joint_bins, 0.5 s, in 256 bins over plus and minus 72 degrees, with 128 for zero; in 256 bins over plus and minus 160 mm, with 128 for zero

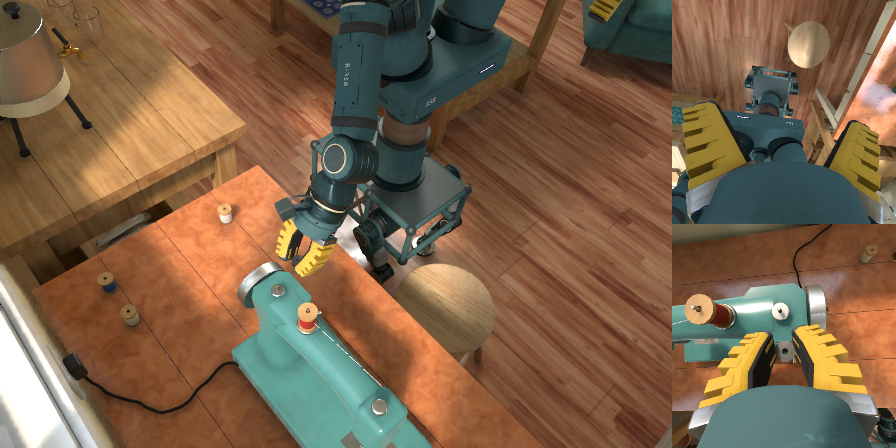R joints 36 24 -17 95 -58 29 -99, 394 -705 295, 4 -57 -82, -100 -7 0, 18. L joints -41 25 -2 82 -15 86 42, 463 -47 548, 0 0 -100, 0 -100 0, 87. Torso joints 179. Camera 785 -1007 1063, -42 42 -80, 65 76 5

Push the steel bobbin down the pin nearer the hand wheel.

132 130 131 123 133 128 119 41 128 128 128 128 128 128 128 254 128
